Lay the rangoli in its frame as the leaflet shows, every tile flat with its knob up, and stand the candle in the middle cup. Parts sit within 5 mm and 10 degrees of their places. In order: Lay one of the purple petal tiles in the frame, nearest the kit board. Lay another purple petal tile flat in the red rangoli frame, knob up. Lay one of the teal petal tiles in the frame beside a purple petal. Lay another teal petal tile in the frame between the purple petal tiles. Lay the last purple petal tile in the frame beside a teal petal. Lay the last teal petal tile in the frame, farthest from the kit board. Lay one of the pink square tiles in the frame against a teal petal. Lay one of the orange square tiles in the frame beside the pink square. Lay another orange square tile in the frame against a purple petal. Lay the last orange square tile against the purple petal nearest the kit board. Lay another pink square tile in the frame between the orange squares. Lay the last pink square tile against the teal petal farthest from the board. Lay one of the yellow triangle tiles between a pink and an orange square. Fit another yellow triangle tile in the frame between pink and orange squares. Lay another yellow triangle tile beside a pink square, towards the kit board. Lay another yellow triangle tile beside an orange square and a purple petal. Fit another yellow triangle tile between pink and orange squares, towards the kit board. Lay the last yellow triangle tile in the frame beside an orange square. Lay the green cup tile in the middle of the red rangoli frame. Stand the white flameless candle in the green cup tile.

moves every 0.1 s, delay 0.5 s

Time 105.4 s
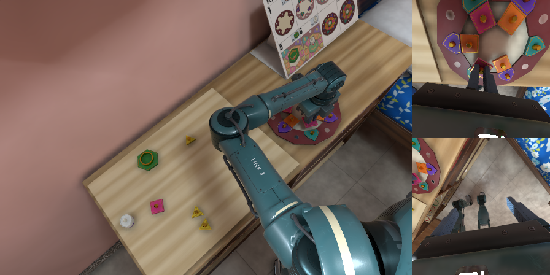C563 R634655338501600500600499506110e703610312 L564701359500600500587500549011e499637321

L500504500
L500506500
L500508500
L500509500
L500508500
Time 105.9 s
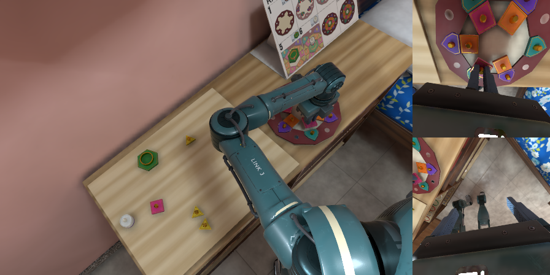C563 R634655338500600500600500506110e703610312 L564702359500600500587500549011e499637321

L500507500
L500505500
hold
L500501500
hold
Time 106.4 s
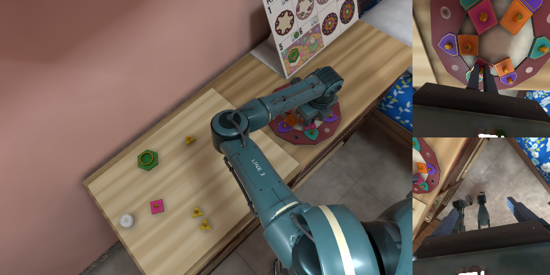C563 R634655339500600500600500506110e703610312 L564706359500600500587500549011e500639321

hold
L500501500500500500510
L500501500500500500509
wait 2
L499498500
L499492500
